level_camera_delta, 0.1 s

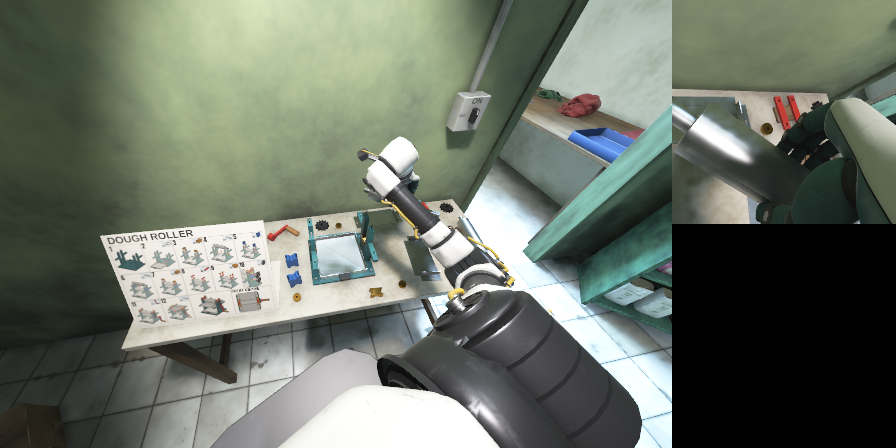R 191 485 563, 1 100 -7, 52 5 85, 41, tips 15 18 124, 20 75 126, 4 75 126, -13 75 121, -27 70 109. Base. Head -34 47. Camera 720, 0 73 68, 100 0 0

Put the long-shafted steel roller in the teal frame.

R459487490501480501485t500533490i499481495m500489497r500496499l500499500 B500500500 E501500
